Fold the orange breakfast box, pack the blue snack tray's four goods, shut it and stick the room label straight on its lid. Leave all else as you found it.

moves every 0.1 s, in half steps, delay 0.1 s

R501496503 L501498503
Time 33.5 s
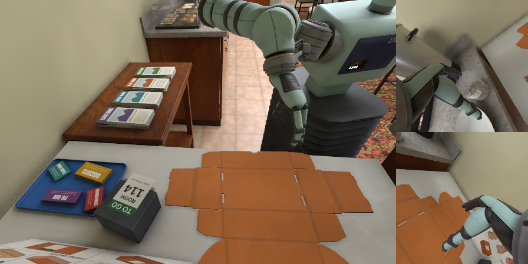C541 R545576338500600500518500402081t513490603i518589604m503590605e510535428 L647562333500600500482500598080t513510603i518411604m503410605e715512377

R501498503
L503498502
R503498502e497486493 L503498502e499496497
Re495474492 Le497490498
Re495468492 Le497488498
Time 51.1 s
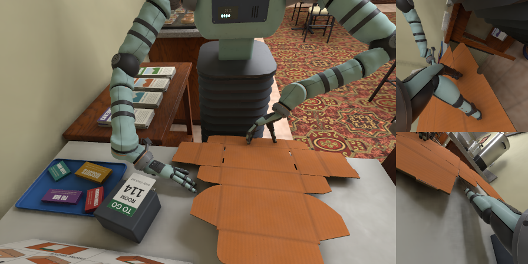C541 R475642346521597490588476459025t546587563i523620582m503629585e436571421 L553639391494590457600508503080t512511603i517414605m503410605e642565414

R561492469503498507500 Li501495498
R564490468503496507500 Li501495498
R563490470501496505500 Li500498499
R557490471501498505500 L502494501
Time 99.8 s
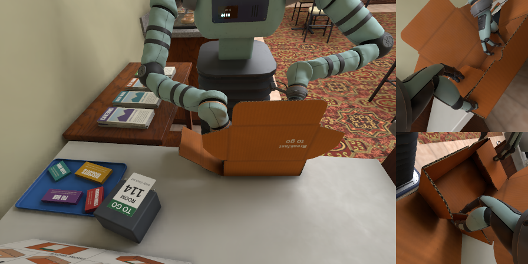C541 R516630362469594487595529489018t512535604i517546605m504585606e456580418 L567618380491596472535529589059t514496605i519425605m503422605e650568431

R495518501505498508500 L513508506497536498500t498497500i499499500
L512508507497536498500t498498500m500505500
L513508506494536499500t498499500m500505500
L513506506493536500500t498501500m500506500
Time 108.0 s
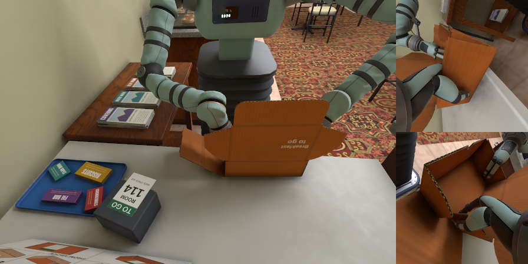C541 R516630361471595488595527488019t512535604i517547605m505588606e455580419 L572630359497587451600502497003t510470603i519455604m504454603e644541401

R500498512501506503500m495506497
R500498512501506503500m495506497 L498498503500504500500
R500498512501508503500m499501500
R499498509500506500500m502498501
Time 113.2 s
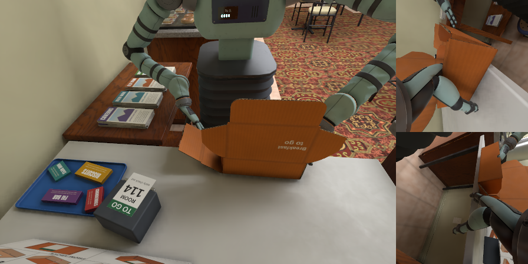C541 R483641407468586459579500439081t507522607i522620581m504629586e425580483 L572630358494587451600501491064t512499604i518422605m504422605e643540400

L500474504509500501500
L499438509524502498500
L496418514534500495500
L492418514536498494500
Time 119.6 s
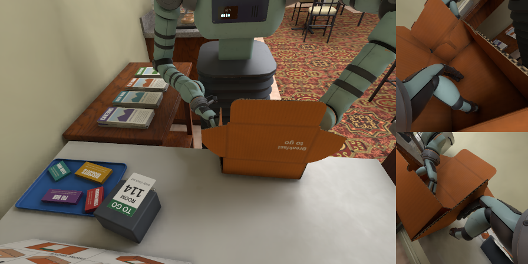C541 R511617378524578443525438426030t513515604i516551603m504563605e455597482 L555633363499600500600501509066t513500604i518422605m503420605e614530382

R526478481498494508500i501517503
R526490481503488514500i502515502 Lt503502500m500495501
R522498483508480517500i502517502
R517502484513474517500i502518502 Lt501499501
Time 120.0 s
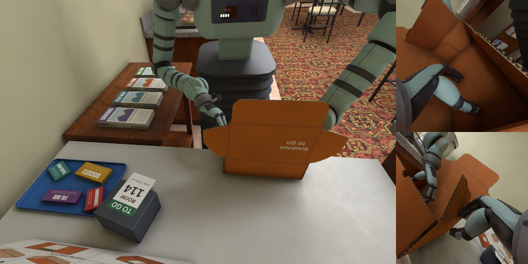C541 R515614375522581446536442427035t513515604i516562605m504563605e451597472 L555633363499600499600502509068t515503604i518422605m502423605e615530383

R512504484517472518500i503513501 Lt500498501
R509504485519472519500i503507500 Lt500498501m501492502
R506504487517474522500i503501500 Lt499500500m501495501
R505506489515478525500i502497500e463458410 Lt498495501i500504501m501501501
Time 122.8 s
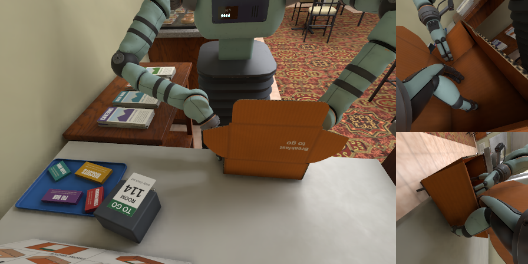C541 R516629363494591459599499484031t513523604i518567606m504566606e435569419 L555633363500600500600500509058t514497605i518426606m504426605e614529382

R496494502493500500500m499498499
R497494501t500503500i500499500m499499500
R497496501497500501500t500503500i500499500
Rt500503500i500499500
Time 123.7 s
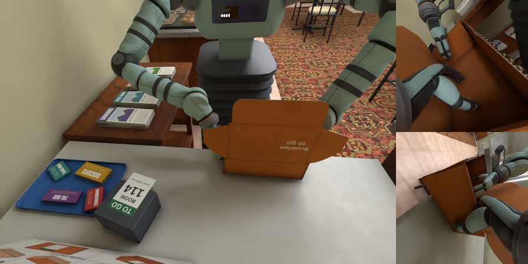C541 R515628364494589455599499484025t513530604i518568605m503567606e434570421 L555633363500600500600500509058t514497605i518426606m504426605e614529382

R498494499511500497500t500503500
R498492499515500498500t500501499
R497492498517500499500t501512495i499491499m501493498
R498492496t503523489i499483497m501489497
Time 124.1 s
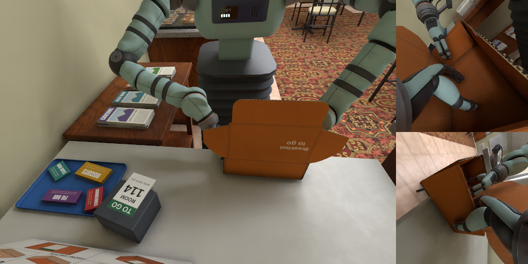C541 R515628364495593463599499484023t513532604i518568605m503567606e434566417 L555633363500600500600500509058t514497605i518426606m504426605e614529382

R498496499504500500500t504527485i499478495m501486496
R500496500t503526486i500480496
hold
hold
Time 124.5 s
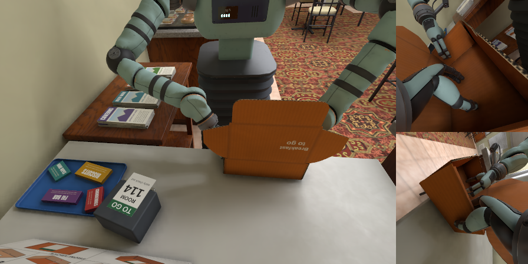C541 R515627364495594466599499484016t514535603i518563605m504563605e434565416 L555633363500600500600500509058t514497605i518426606m504426605e614529382

Ri499484496m500491497
R504500500501500498500t503526486i499485496m500491498
R505508499505500499500
R507516500508500498500t503525486m500493498
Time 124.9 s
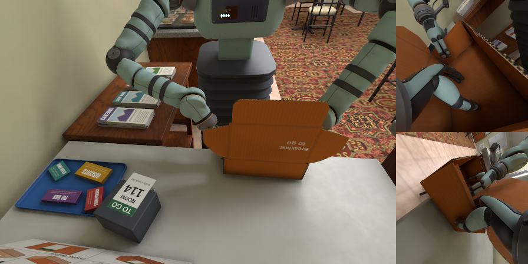C541 R514628363496594467599499483007t513537603i518557604m504558604e434564416 L555633363499600500600501509058t514498605i517427606m504426605e614529382

R507524500510500499500
R508530498512500500500i500488496
R509534496512500500500
R508526498
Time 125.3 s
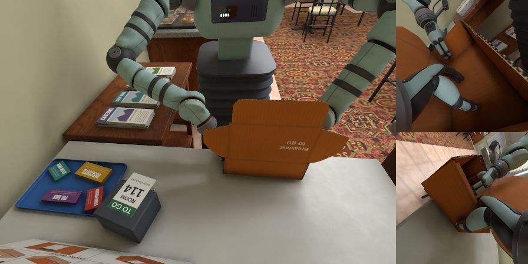C541 R515631364497596473599499483006t511537603i518555603m504556603e436564413 L555633363499600500600501509059t513498605i517427606m503426605e614530382

R507514500502500501500t506526485
R505510499497500501500
R505508499
R506504501497498501500
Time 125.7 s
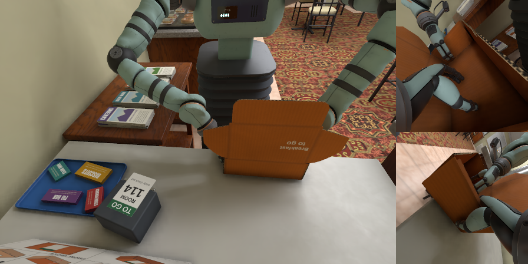C541 R515631363497596474598499482005t511536603i518554603m504555603e436564414 L555633363499600500600501509059t513498605i517427606m503426605e614530382

R506502501495498501500
R506498501
R504496500496500500500
R506492501493500500500
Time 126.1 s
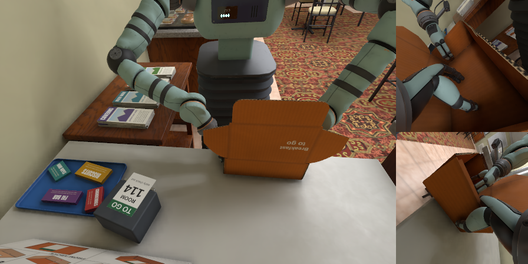C541 R514631363496596472599499483004t512537603i518553603m504554603e436565415 L555633363499600500600501509059t513498605i517427606m504426605e614529382

R506490501493498500500
R506488501494498499500
R505486503494498499500i499491497
R505484503t504528485i499489496m500494498
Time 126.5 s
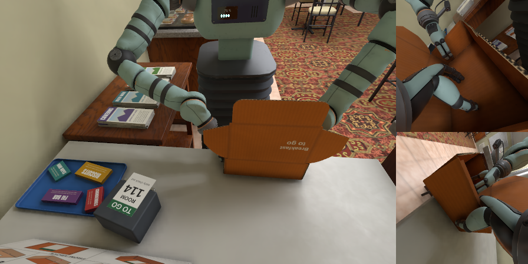C541 R514630363495595468599500483004t512537603i518554603m504555603e435566416 L555633363499600500600501509059t514498605i518427606m504426605e614529382

R505486503497500498500
Ri499488496
hold
hold
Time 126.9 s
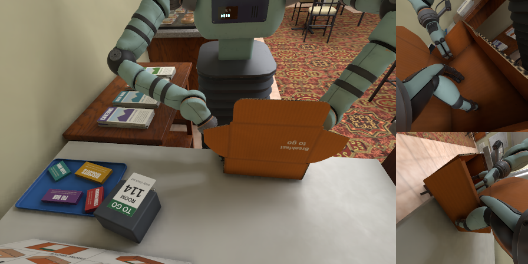C541 R514630364495594467598500483004t513538604i518554604m504555604e435566416 L555633363499600500600501509059t514498605i518427606m504426605e614529382

R508494502486498501500t503527484
R510498503476498502500
R509500505476500502500t503528484
R510504503478500501500
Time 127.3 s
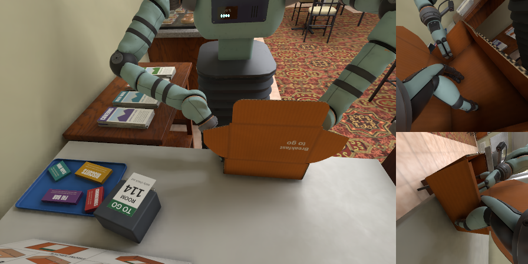C541 R515630363493590456598500483004t513537604i518553604m504554604e435571421 L555633363499600500600501509060t514498605i518425606m504426605e614529382

R510512503t502529483i499489496
R507520504491498499500i499490496
R505526503t504530482
R505532503
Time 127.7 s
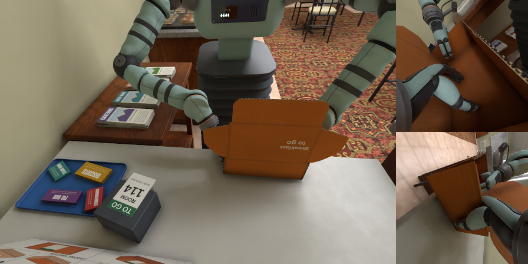C541 R515631364493588453598499482004t511535604i517551603m504553603e436572422 L555633363499600500600501509060t513498605i517425606m504426605e614530382

hold
R503528502
R502500497500500500500 L502500497500500500500
hold
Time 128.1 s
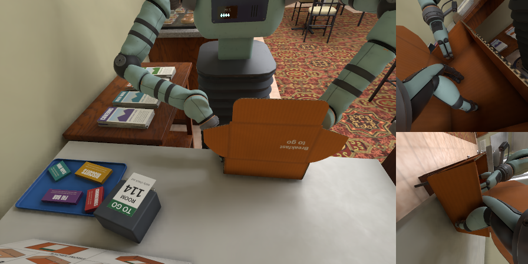C541 R515631364492590457598500481004t510536604i517552603m504553603e436572421 L555633363500600500600500509061t513498605i517424606m504426605e614529382

Rt506530483
Rt506528484
Ri500489496
R502502504494496499500m500494498 Lm500497500
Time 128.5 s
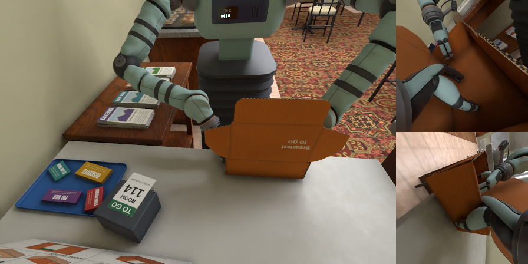C541 R515631363492589456598500481004t511537604i517553603m504554603e436572422 L555633363499600500600501510062t513499605i518423606m504425605e614529382

R502500508487494499500
R501500510485494498500
hold
R502504508t505529484
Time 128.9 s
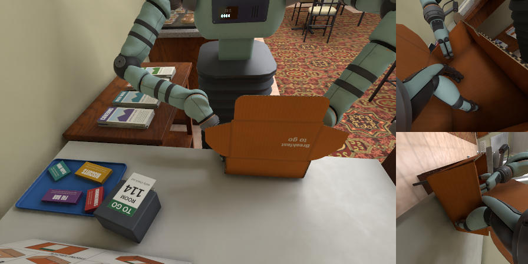C541 R516630363493587451598499483004t511536604i517552603m504554603e435573423 L555633363499600500600501509063t513499605i518423606m504425604e614529382

R501504505494496499500
hold
Rt502517493i500494498m500497499 L504498500498502499500
Rt500502499i500499500m500499500 L513490498491504499500
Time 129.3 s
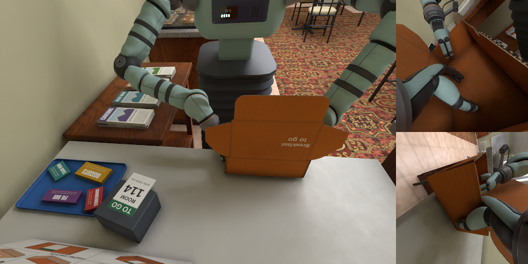C541 R516630364493587451599499483004t511536604i518552603m504554604e435573423 L555633363499600500600501509063t513499605i518423606m504424605e614529382

Rt500499500i500501500m500501500 L516486493482506499500t500499500
Rt500498500i500501500m500501500 L507488488472508500500t500501500i500499500
R497504501t500498500i500502500m500502500 L500492484469512500500
R497500493496498500500t500498500i500503500m500503500 L497494482468514499500t500501500
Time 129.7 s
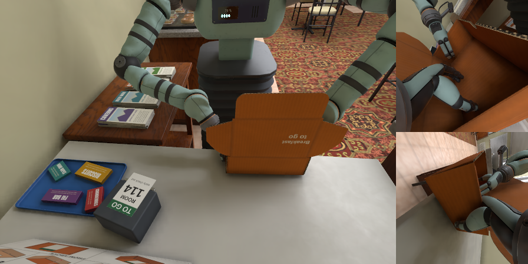C541 R516630364494586450599498484009t511533604i518554604m504555604e435573424 L557631359499598481600501502065t513500605i518422606m504423605e621530385

R498496487t501488500i500509501m500509501 L495494481467512501500
R500494484497496501500t501481499i500513501m500511501 L497496482467512501500
R500492484497496501500t501485500i500510501m500508501 L499496486472510500500
R499490486t501491500i500504501m500503501
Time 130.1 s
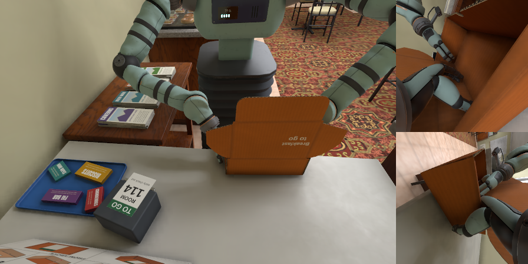C541 R516629360495586449599498486035t512518604i518566605m504566605e435571421 L556630354497591459600500493065t513500605i518422606m504422605e627536389

R500490481m500499500 L500498493
R496494472i500497500m500497500 L496498476499502502500
R494496464i500497500 L492498463
R493498461 L493496458
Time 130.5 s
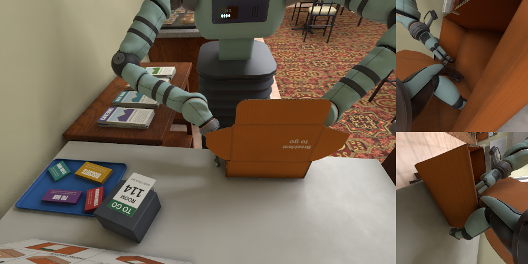C541 R515628354495586448599498487037t512515604i518565605m504564605e437568416 L555630349496591458600501491065t513500605i518422606m504422605e625537388

R493498461 L494496459
R495498462500502500500 L495498462m499499501
R497496463 L493498461498502499500
R496496465 L493496461m499499500
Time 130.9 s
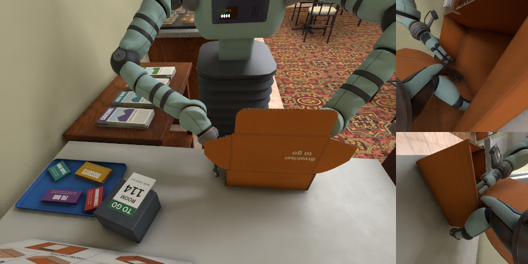C541 R514628345495586449599497486036t512515604i518564605m504563605e440564411 L554630340495591458600501491065t513500605i518422606m503422606e619537385

R496496476 L497496475
R499498506 L501498505500500500500
R503496523 L503498523
L501496517m500501500
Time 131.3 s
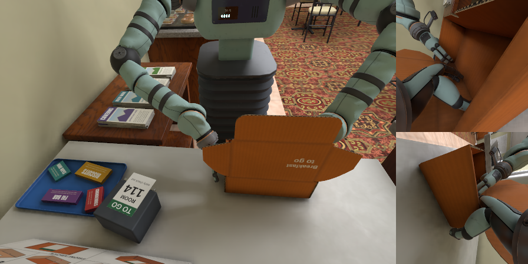C541 R514628343495586449599497486036t512515604i518564605m504563605e440563410 L554630339495591458600501490066t513500605i518422606m503421605e618536385

hold
hold
R499498502
hold
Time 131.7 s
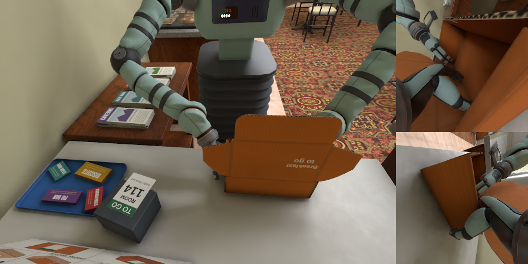C541 R514628344495586449599497486036t512515604i518564605m504563605e440563410 L554630339495591458600501490065t513500605i518422606m503422605e618536385

L501496503
R500498507
hold
R500498504
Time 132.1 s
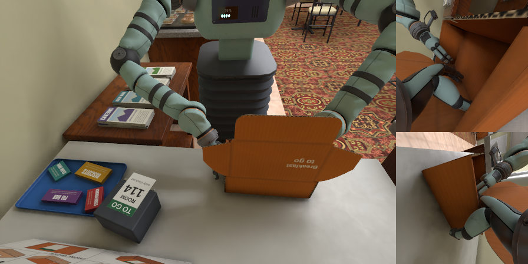C541 R514628345495586449599497486036t512515604i518564605m504563605e440564411 L554630339495591458600501490065t513500605i518422606m503422605e618536385

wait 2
R499496502
R499494502
R501494503e497506498 L501494503e500500496
Re491516495 Le505500491
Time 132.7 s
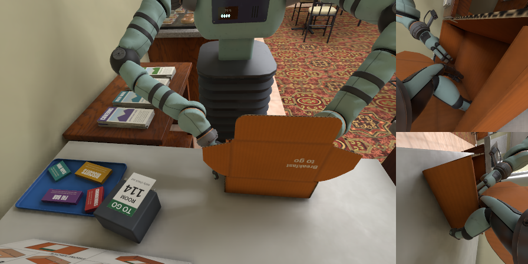C541 R514628344495586449599498486036t512515604i518564605m504563605e439564411 L554630339495591458600501490065t513500605i518422606m503422605e618536384

Re486522492 Le506502490
Re485522491 Le507502488
Re486522489 L500496500e507502488
Re487522490 Le505504489
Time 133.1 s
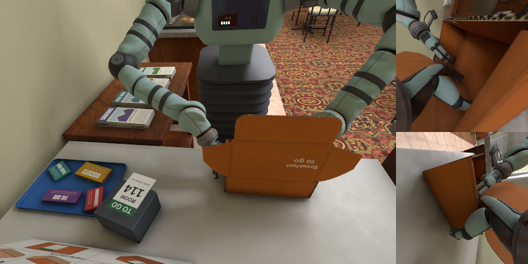C541 R514628345495586449599498486036t512515604i518564605m504563605e436569409 L554630339495591458600501490065t513500605i518422606m503422605e620537382

R499496502e491518492 Le503502490
R501498503e495512492 L499498502e500504493
Re499506495
L501498503
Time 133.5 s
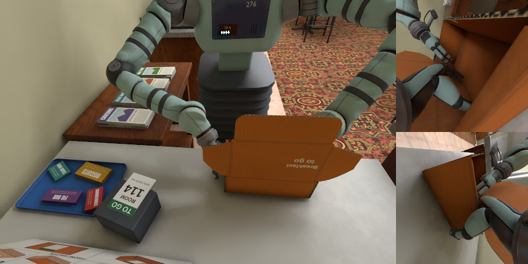C541 R514629345495586449599498486036t512515604i518564605m504563605e434572408 L554630339495591458600501490065t513500605i518422606m503422605e622537381

hold
R501498503
hold
Rm500501500 Lt500501500i500499500
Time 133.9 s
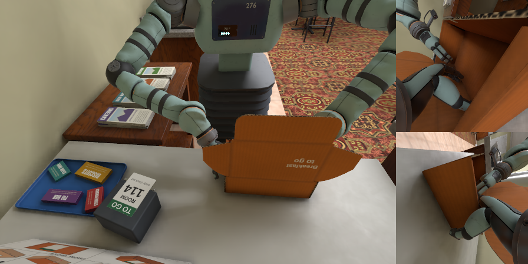C541 R514628345495586449599497486036t512515604i518564605m504563605e434572408 L554630339495591458600501490065t513500605i518422606m503422605e622537381

Rt500494500i500506500m500507500 L504482509t500496500i500505500m501506500
Rt500488500i500512500m500512500 L509458520t500490500i500511500m501512500
R501496503t500487500i500512500m500512500 L514444527t500490500m500512500
L515440530t500490500i500510500m500505500
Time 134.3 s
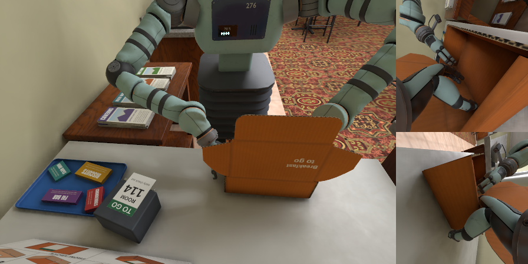C541 R514628345495586449599497486056t512505605i518574606m504574605e434572408 L556623343495590458600501490049t513493605i518431606m504432605e625530383

R501474517 L518442528t500492500i500504500m500504500
R504438540 L520446524502498501500t500498500i500503500
R500420554500502500500 L530460520t500497500
R494418557 L542482512t500498499i500504499m500502499
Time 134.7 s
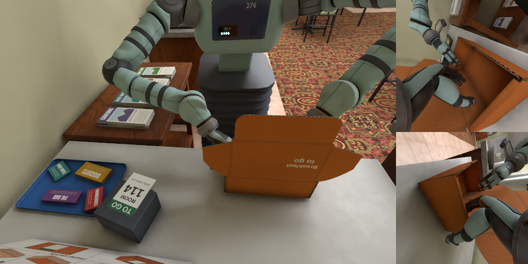C541 R514618352494585448599497485063t512501604i518577606m504577605e430569410 L561612348495591458600501491039t513487605i517435606m504436605e631520387

R484434546502510497500 L552496503t500492499i500507499m500503499
R472460527505524491500 L551500501t500499500i501500500m500501500
R462476517506532490500 L540510496500500500500i500498500m500499500
R452484513505534491500 L525524489497500501500
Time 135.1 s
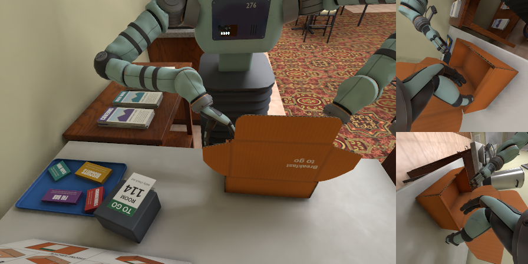C541 R508608359491587452595493470063t512501604i518577606m504577605e423567415 L571613347495591458600501491033t513483605i518438605m504437605e637520391

R441486513505534491500 L512532484495500501500m500499500
R430486511506534490500 L501534482493500500500i500499500
R420488508506534490500 L497534482493500500500
R415490505506534490500 L497534482493500500500
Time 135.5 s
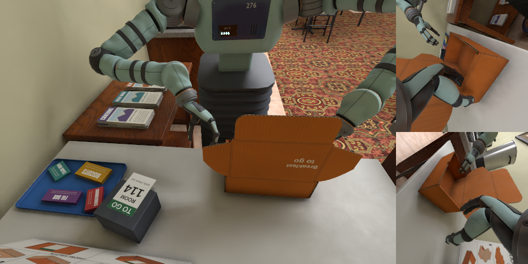C541 R493605361486590459583488446063t512501604i518577606m504577605e414565426 L572621343494589454600502491035t513484605i518437605m504436605e638529391

R423492503507534492500 L498534485493500500500
R441494501507534492500 L498534485493500500500
R452496499505534491500 L498526487
R453498497505534491500
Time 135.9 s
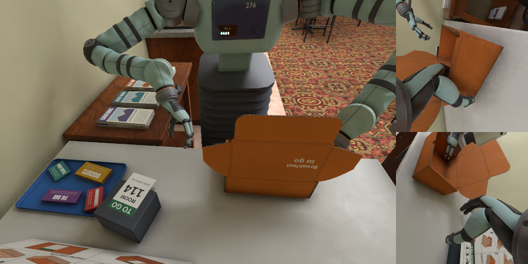C541 R478605361484593468566486426063t512501604i518577606m504577605e409562434 L572628339494587451600501491035t513484605i518436605m504436605e637538390

R445498495505534491500
R435498496505532491500
R428498496506532490500
R424498494506534490500
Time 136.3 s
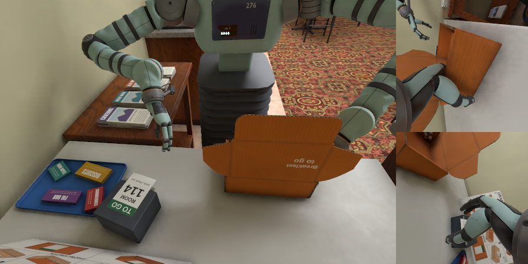C541 R464605360484596477544486411063t512501604i518577606m504577605e406559440 L572629339494587451600501491035t513484605i518436605m504436605e637539390

R423498493505534491500
R421498494505534491500
R423498495505534491500
R424498494505534491500
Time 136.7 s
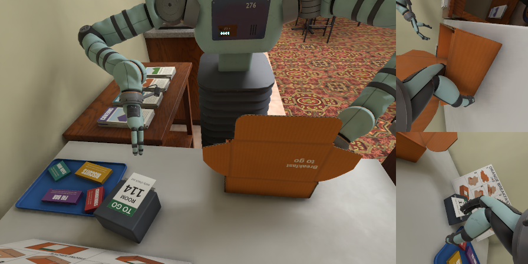C541 R447605358487598485518488402063t512501604i518577606m504577605e403554445 L572629339494587451600501491035t513484605i518436605m504436605e637539390

R424498494507534492500e492474509
R421498494507534492500
R424496494505534491500
R430498495506534490500
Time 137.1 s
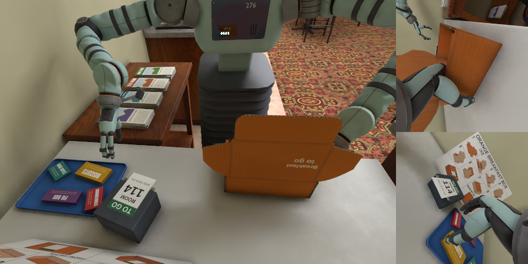C541 R430605357491599493491492401063t512501604i518577606m504577605e401548448 L572629339494587451600501491035t513484605i518436605m504436605e637539390

R439498496505534491500
R450500498505532491500
R453518497504526493500
R447540496502516497500
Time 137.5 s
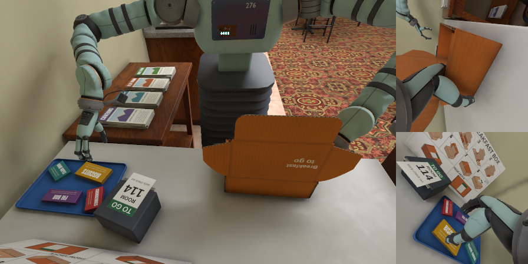C541 R418607356497600499468498405063t512501604i518577606m504577605e401548447 L572628339494587451600501491035t513484605i518436605m504436605e637539390

R456566499
R478586501500502500500
R496570502
R503530502
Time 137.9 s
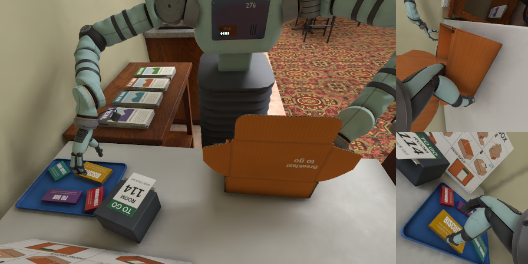C541 R411623355499600500465499406063t512501604i518577606m504577605e403557447 L572629339494587451600501491035t513484605i518436605m504436605e637539390

hold
hold
hold
hold
hold
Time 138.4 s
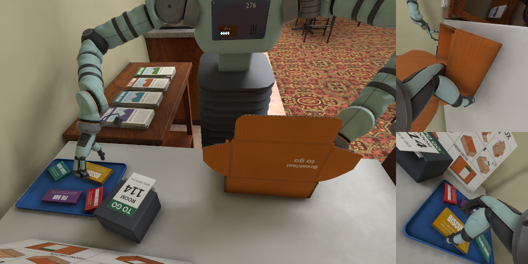C541 R412624355498600500465499406063t512501604i518577606m504577605e404558447 L572629339494587451600501491035t513484605i518436605m504436605e637539390

R502496501
hold
R502496501
R502496501
R502496501
R502502501
R502522501
R500538500
